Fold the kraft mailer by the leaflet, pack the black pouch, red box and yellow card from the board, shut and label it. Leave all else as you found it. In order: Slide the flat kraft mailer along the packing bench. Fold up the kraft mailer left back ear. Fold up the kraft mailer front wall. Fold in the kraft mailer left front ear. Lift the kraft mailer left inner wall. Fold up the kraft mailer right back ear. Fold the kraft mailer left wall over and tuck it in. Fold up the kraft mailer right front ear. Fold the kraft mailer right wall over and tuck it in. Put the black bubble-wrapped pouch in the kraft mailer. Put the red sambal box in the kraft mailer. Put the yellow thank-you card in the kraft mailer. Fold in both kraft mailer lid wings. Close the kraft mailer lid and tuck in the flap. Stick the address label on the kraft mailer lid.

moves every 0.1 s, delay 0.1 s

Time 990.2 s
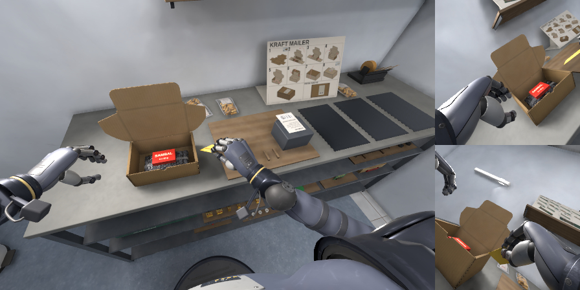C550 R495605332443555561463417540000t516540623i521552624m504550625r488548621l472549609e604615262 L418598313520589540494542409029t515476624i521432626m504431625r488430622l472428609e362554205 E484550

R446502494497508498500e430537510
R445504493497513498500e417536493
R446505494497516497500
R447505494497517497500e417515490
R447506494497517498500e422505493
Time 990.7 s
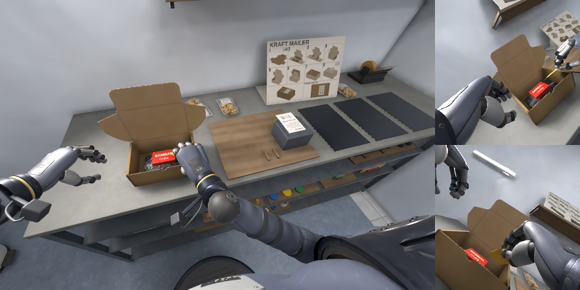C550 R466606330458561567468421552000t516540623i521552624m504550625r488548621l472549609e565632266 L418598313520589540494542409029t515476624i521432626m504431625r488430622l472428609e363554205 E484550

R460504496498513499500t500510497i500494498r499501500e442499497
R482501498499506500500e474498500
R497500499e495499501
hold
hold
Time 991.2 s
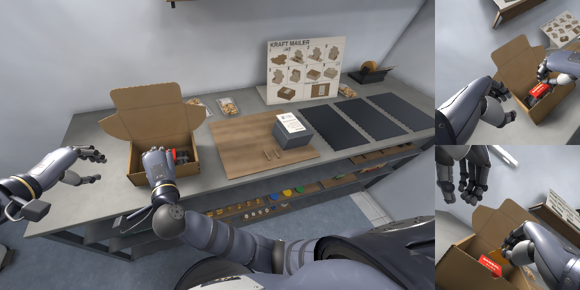C550 R450608328472564572477423560000t516540623i521553625m504550625r487549621l472549609e541632264 L418598313520589540494542409029t515476624i521432626m504431625r488430622l472428609e363554205 E484550

hold
hold
R500501500
hold
hold
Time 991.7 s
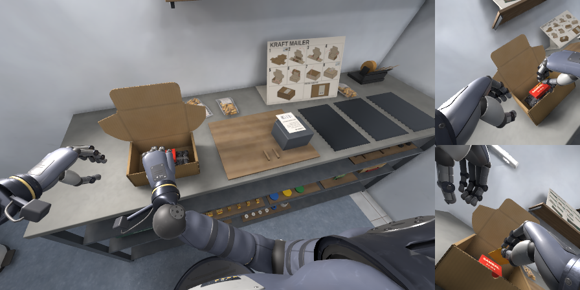C550 R450608328472564571477423560000t516540623i521553625m504550625r487549621l472549609e541632264 L418598313520589540494542409029t515476624i521432626m504431625r488430622l472428609e363554205 E484550

hold
R498508507505503501500
R497516513510505503500
R496519513511504504500
R497518511509503504500
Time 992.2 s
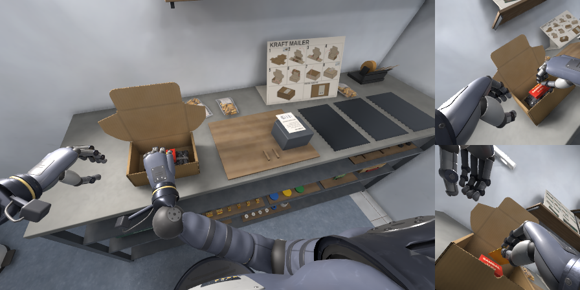C550 R450612331473558577481419555000t516540623i521553625m504550625r487549621l472549609e542632265 L418598313520589540494542409029t515476624i521432626m504431625r488430622l472428609e363554205 E484550

R498517509506502502500
R498515506
R499508503
hold
R501501500
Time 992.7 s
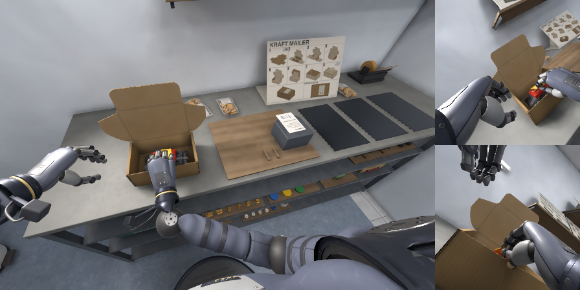C550 R448619336474549583485413547000t515540623i521553625m504550625r487549621l472549609e543632267 L418598313520589540494542409029t515476624i521432626m504431625r488430622l472428609e363554205 E484550

hold
Rt499507497i499495498m500496498r500499500
R500498500t500502499i500498499m500499499
R501496500t500499500i500501500m500501500r500501500l500501500
R501494497t500498500i500502500m500502500r500503500l500503500
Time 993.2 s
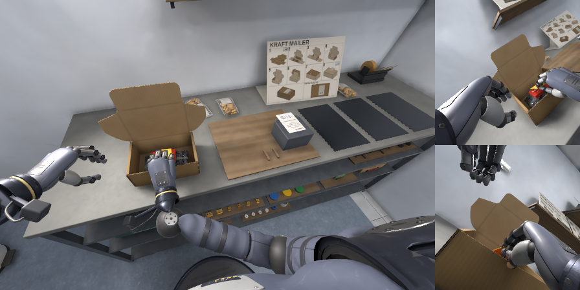C550 R448619336474550583485413548000t515540623i521553625m504551625r487548621l472549609e543632267 L418598313520589540494542409029t515476624i521432626m504431625r488430622l472428609e363554205 E484550

R502494493t500497500i500503500m500503500r500504500l500504500
R503494489t500496500i500504500m500504500r500505500l500505500
R504493487t500494500i500507500m500510500r500511500l500513500
R504490485r500509500
R505485482t500497501i500504501r500507500l500507500
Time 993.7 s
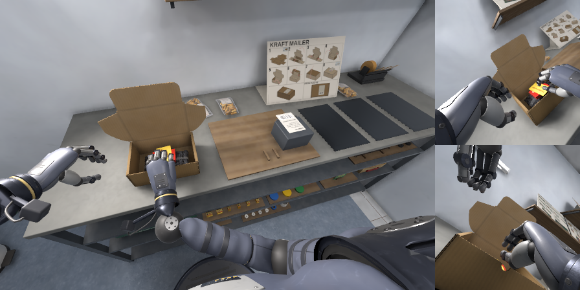C550 R450615330474550583485413547011t515533624i521560625m504559625r487558621l472560609e544633263 L418598313520589540494542409029t515476624i521432626m504431625r488430622l472428609e363554205 E484550

R506476478l500503500
R506471477e496501490
R504480486e497500495
Re498499499
hold
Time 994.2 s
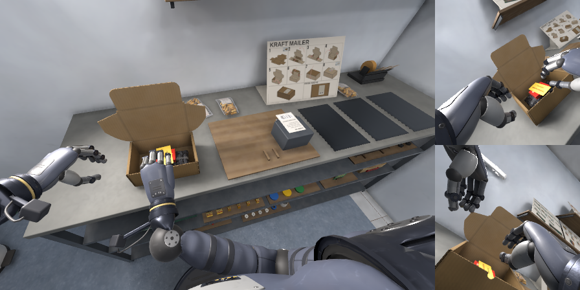C550 R452604321474550583485413548016t515531625i521562626m504563625r487563621l472565609e543633259 L418598313520589540494542409029t515476624i521432626m504431625r488430622l472428609e363554205 E484550

hold
hold
hold
R501499499
hold
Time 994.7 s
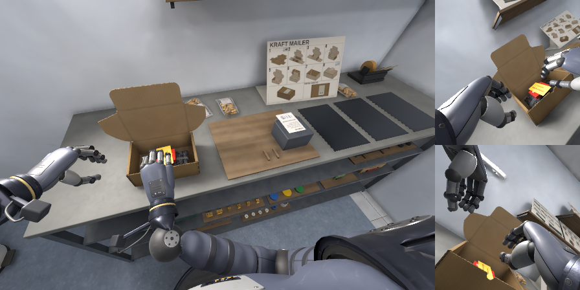C550 R452605321474550583485413547016t515531625i521562626m504563625r487563621l472565609e543633259 L418598313520589540494542409029t515476624i521432626m504431625r488430622l472428609e363554205 E484550

hold
hold
R500498500 L500498500
R500492500e499492500 L500491500e500492500
R500485500e500484500 L500485500e500484500
R501484500e500482500 L500484500e500483500
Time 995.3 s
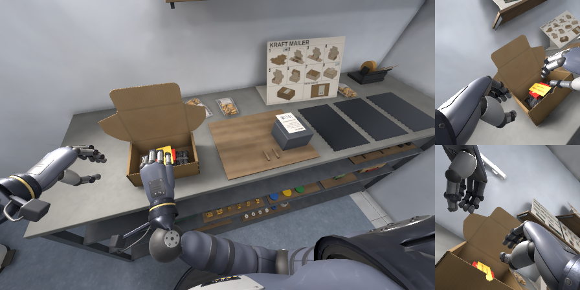C550 R452604321474550583485413547016t515531625i521562626m504563625r487563621l472565609e543632259 L418598313520589540494542409029t515476624i521432626m504431625r488430622l472428609e363553205 E484550

R501490500e500489500 L501490500e500489500
Re500496500
hold
hold
hold
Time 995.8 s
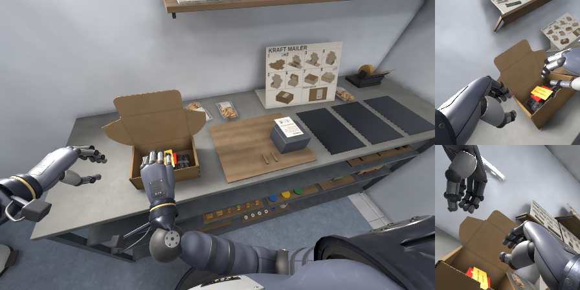C550 R452605321474550583485413548016t515531625i521562626m504563625r487563621l472565609e543633259 L418599313520589540494542409029t515476624i521432626m504431625r488430622l472428609e363554205 E484550

hold
R500499500
R499497501501499502500
R498494502502498504500
R497490502503496506500
R496487503505495507500
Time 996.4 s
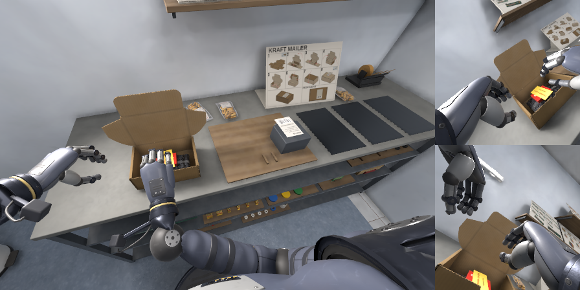C550 R452603321471548583487412546016t515531625i521562626m504563625r487563621l472565609e544633260 L418598313520589540494542409029t515476624i521432626m504431625r488430622l472428609e363554205 E484550

R496485503506493509500
R494482502507491511500e508499512
R493479501507489512500e508498512
R493478500507487512500e509497516
R493477498508484512500e512497519
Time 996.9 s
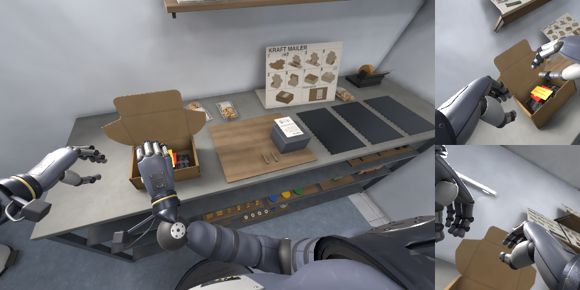C550 R448592322449529581499406533016t515531625i521562626m504563625r487563621l472565609e548632268 L418599313520589540494542409029t515476624i521432626m504431625r488430622l472428609e363554205 E484550

R493476495508482512500e512496521 L500500500
R493477493507479511500e513494523
R493478490506477510500e514492524
R493481488505475508500e514491525
R494484486504474505500e515489526
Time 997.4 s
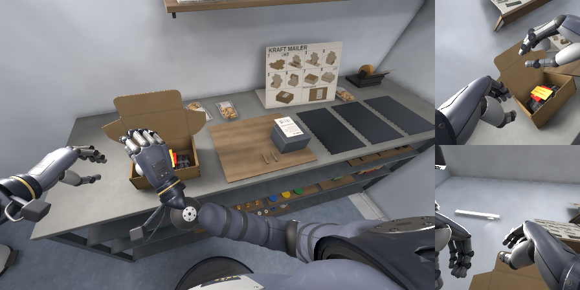C550 R443580318421508561508403523016t515531625i521562626m504563625r487563621l472565609e554630278 L418598313520589540493542409029t515476624i521432626m504431625r488430622l472428609e363554205 E484550

R496488485502473501500e517488526
R498493485500472498500e518486526
R500498486498473495500e518484527
R502503489496475491500e518482526
R505507492494477487500e519481525
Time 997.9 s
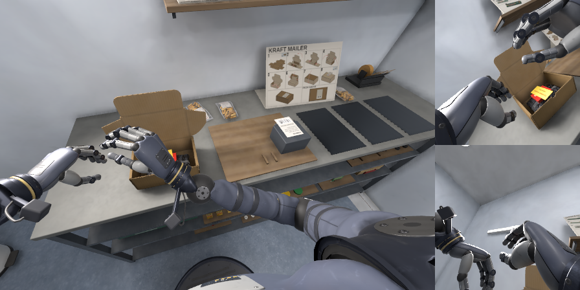C550 R440574309401507515496402522016t515531625i521562626m504563625r487563621l472565609e562623292 L418599313520589540494542409029t515476624i521432626m504431625r488430622l472428609e363554205 E484550

R508510496492479483500e519478524
R510513500490483480500e519478523
R513514505488487479500e519476521
R516517512486493476500e520475520
R518516516485497476500e519475518
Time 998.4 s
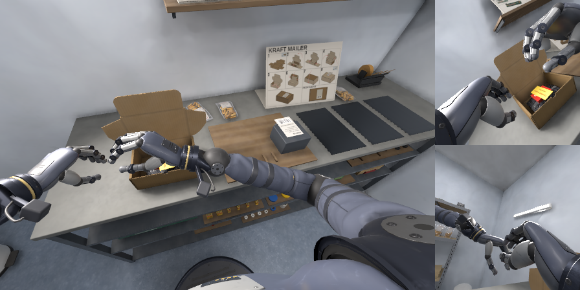C550 R445582306410537477457415530016t515531625i521562626m504563625r487563621l472565609e573612304 L418599313520589540494542409029t515476624i521432626m504431625r488430622l472428609e363554205 E484550

R520515521485502476500e518476515
R523512525485507477500e518475513
R525510529485511479500e518475512
R526507531486515480500e517476510
R528504533486518482500e516477508
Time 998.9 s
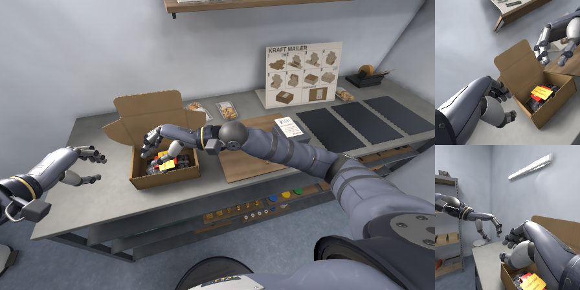C550 R457591318431564467431452554016t515531625i521562626m504563625r487563621l472565609e583598312 L418599313520589540494542409029t515476624i521432626m504431625r488430622l472428609e363554205 E484550

R529500533487520485500e516478506
R529498533489521488500e514479505
R529495532491522490500e513480504
R529493531492523492500e512480503
R528492528493523494500e512484501
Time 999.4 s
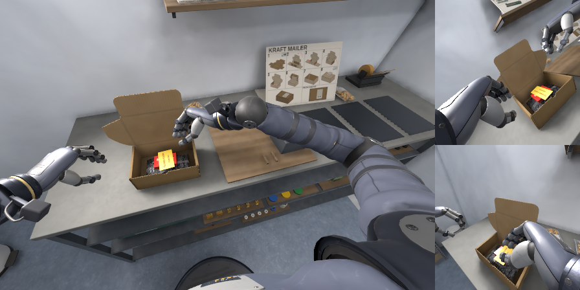C550 R473591337438575476450485585016t515531625i521562626m504563625r487563621l472565609e591586315 L418598313520589540494542409029t515476624i521432626m504431625r488430622l472428609e362554205 E484550

R527491525494521496500e510486500
R525490523495519498500e509487500
R523491520497518499500e507487500
R520491516498516499500e506490500
R516492512498512500500e505493499
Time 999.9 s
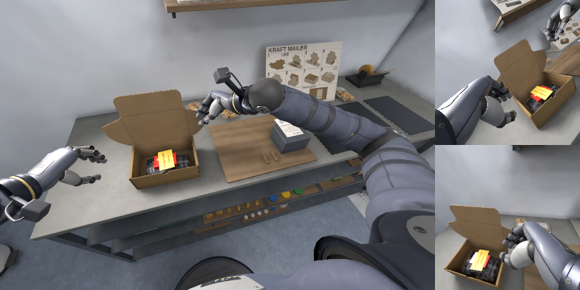C550 R489586352436577495489498599016t515531625i521562626m504563625r487563621l472565609e598577315 L418598313520589540494542409029t515476624i521432626m504431625r488430622l472428609e362554205 E484550

R512494510499509500500e505495499
R509496507499507500500
R505498503499504500500
R502498501
hold
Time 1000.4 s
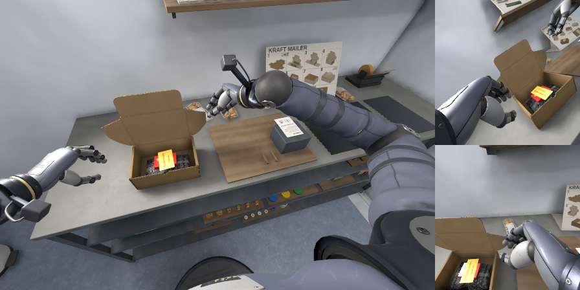C550 R494584356436576501503500600016t515531625i521562626m504563625r487563621l472565609e599575315 L418598313520589540494542409029t515476624i521432626m504431625r488430622l472428609e362554205 E484550

R500500500
hold
R499500501t500496500i500504500m500503500r500504500l500503500 L499499502500499499500i500501500r500502500l500502500
R498500505m500504500l500504500 L495495510497496495500t501495499i500504499m500502499
R496500510t500496500 L489490520495493490500t500498500i500501500m500502500l500502500
R495500513 L486488525494491488500t500495499i500503499
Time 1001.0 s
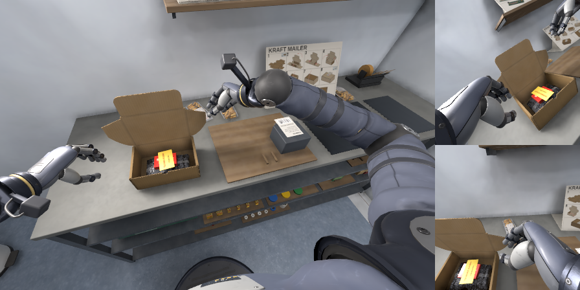C550 R494583357436577502503500600021t515529625i521565626m504565625r487566621l472568609e598575316 L417598315522589539497540409027t515475624i521433625m504432625r488432622l472430609e362555207 E484550

R495500513i500501500r500501500 L487488525493491487500t501491498i500505499m500502500
R495499513501500500500 L487488524494491487500t500501500i500499500m500501500
R495499512 L487488524494491488500t500504501m500499500
R495501511 L487488524494491488500m500499500e500513520
R494504511 L487488524494491488500
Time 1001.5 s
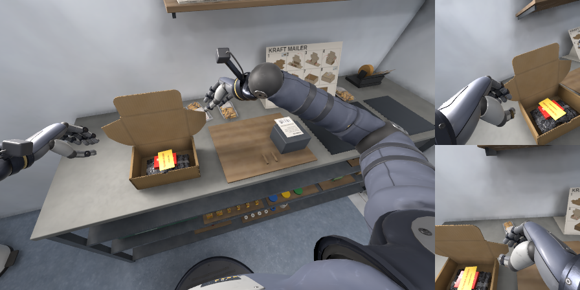C550 R491583364436577502503500600025t515527625i521567626m504567625r487567621l472569609e594576318 L411591328537587533521527406022t515471624i521434625m504434625r488432622l472430609e361560217 E484550

R494506510 L486489524493491488500
R493507508 L486488524494490488500
R493508507 L488489524494490488500
R493509506 L490493525494491489500
R493509507 L497506530496494492500
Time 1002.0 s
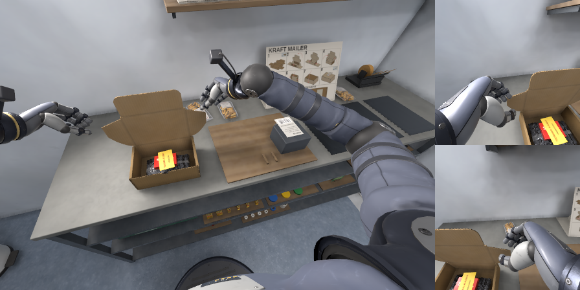C550 R487586369436577502502500600025t515527625i521567626m504567625r487567621l472569609e590578320 L404585341552580531542507410025t515473624i521433625m504433625r488432622l472430609e363566229 E484550

R493508507 L504519532498497496500
R496505505 L505516521
L503506506500499500500
hold
hold
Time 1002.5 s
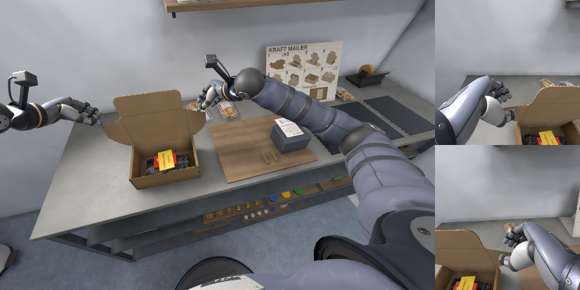C550 R485590372436577502503500600025t515527625i521567626m504567625r487567621l472569609e588580320 L404590353557577530548500412025t515473624i521433625m504433625r488432622l472430609e366571240 E484550

hold
L499500501
R500500501
R500500501
hold
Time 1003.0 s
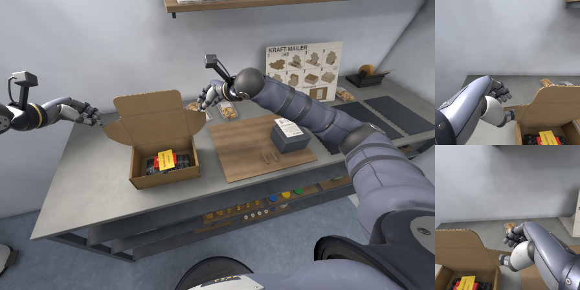C550 R485590372436577502503500600025t515527625i521567626m504567625r487567621l472569609e588580320 L404589353556577530548500412025t515473624i521433625m504433625r488432622l472430609e366571240 E484550

hold
hold
R493509500 L507509503
R486517499e490507502 L514517506501500500500
R483520500e488508502 L515520508
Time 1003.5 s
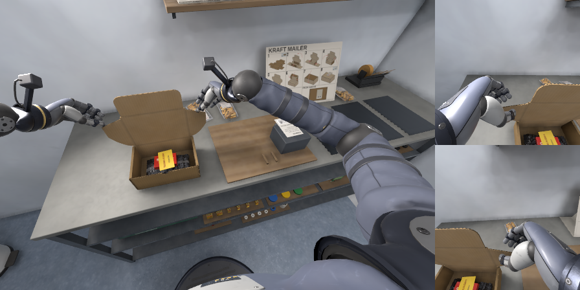C550 R482592372436577502503500600025t515527625i521567626m504567625r487567621l472569609e586581321 L406592354556577531548500412025t515473624i521433625m504433625r488432622l472430609e366571241 E484550

R485517501e488508502 L513518508
R491511500 L508511504
hold
hold
hold
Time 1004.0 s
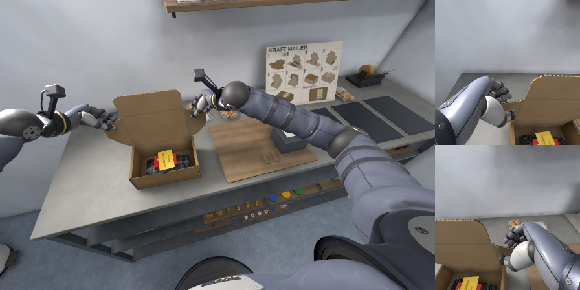C550 R477598372436577502503500600025t515527625i521567626m504567625r487567621l472569609e582584322 L411598356556576531548501412025t515473624i521433625m504433625r488432622l472430609e368575244 E484550

L500500500
hold
L500500501
hold
hold
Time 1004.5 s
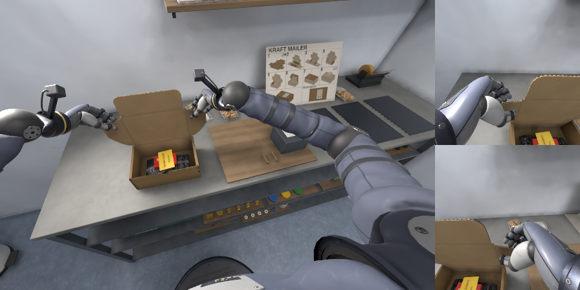C550 R477598372436577502503500600025t515527625i521567626m504567625r487567621l472569609e582584322 L411598356556576531548501412025t515473624i521433625m504433625r488432622l472430609e368575244 E484550

hold
Rt500506500i500494500m500495500r500496500l500495500 Lt500496500i500504500m500505500r500506500l500505500
hold
Rt500506500i500494500m500495500r500496500l500495500 Lt500496500i500505500m500505500r500506500l500506500
Rt500505500i500494500m500495500r500496500l500494500 Lt500497500i500505500m500505500r500506500l500506500
Rt500505500i500494500m500495500r500496500l500494500 Lt500497500i500505500m500505500r500506500l500506500
Rt500505500i500493500m500495500r500496500l501494500 Lt500497500i500505500m500505500r500506499l500506500
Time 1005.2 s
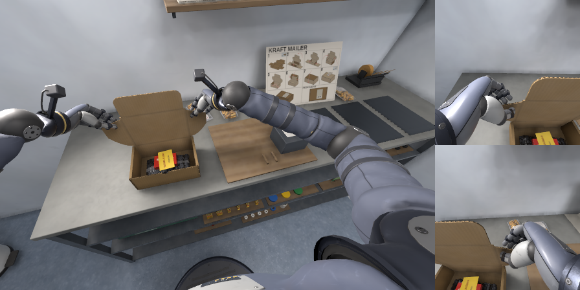C550 R477598372436577502503500600011t515534625i521559626m504560625r487562621l472563609e582584322 L411598356556576531548501412014t515469624i521439625m504439625r488440622l472437610e368575244 E484550

Rt500500499i500493499m500495500r500496500l501500500 Lt500496500i500505500m500505500r500506499l500501500
Rm500495500r500496500 Lt500496500i500505500m500505500r500505500
Rt500502499i500498499m500497500r500495500l500499499 Lt500501500i500505500m500505500r500500499
Rt500511498i500496499m501499499r500491500 L500500500t500496499i500502499m500501499r500502499l500502500
Rt501519494i499493497m501498498l500499500 Lt501488496i500504497m500501498r500503499
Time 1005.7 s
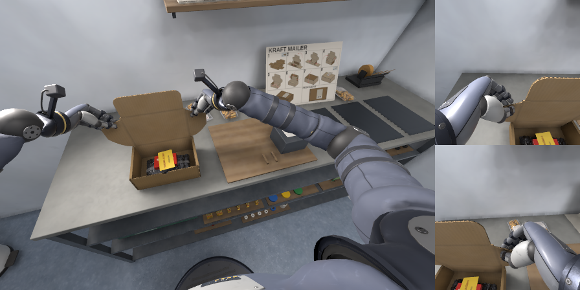C550 R477598372436577502503499600002t515535624i521551625m504553626r487556621l472560609e582584322 L411598356556576531548501412004t515466625i521447626m504447625r487446622l472440610e368575244 E484550

Rt502523491i499490496m501496497r501496499 Lt502480493i500507496m500503497r501502499l501502499
Ri499490495r502494498l500499500 Lt502481493i499507497m500505498r501504498l501502499
Ri499489495m500496498 Li499507497
Rr501495497 Li499508497m501506498
Rr501494497 Lt501482493
